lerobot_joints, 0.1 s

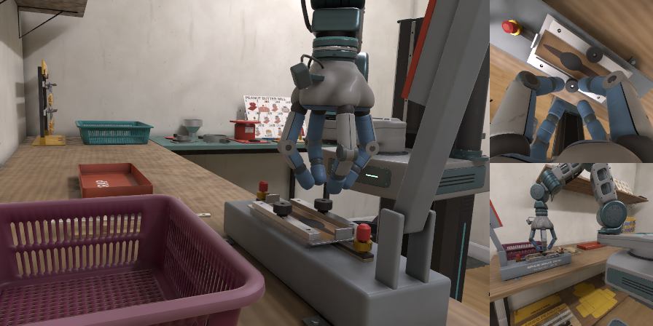R joints -10 -33 11 117 0 52 155, 467 254 128, 0 0 -100, -37 -93 0, 36, tips 0 -28 157, 28 0 157, 0 27 157, -28 0 157. Torso joints 532. Camera 871 664 230, -54 -83 -15, -84 54 3
{"j1.pos": -9.6, "j2.pos": -33.2, "j3.pos": 10.5, "j4.pos": 117.0, "j5.pos": -0.2, "j6.pos": 52.5, "j7.pos": 154.9, "grip.pos": 22, "thumb_x.pos": 0.0, "thumb_y.pos": -27.5, "thumb_z.pos": 157.5, "index_x.pos": 27.7, "index_y.pos": 0.0, "index_z.pos": 157.3, "middle_x.pos": 0.0, "middle_y.pos": 27.4, "middle_z.pos": 157.3, "ring_x.pos": -27.8, "ring_y.pos": 0.0, "ring_z.pos": 157.3, "t1.pos": 532.4}

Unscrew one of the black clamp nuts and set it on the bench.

{"j1.pos": -10.1, "j2.pos": -32.3, "j3.pos": 11.3, "j4.pos": 117.5, "j5.pos": -0.2, "j6.pos": 51.3, "j7.pos": 158.6, "grip.pos": 22, "thumb_x.pos": 0.0, "thumb_y.pos": -26.5, "thumb_z.pos": 157.5, "index_x.pos": 26.8, "index_y.pos": 0.0, "index_z.pos": 157.3, "middle_x.pos": 0.0, "middle_y.pos": 26.4, "middle_z.pos": 157.3, "ring_x.pos": -26.8, "ring_y.pos": 0.0, "ring_z.pos": 157.3, "t1.pos": 532.4}
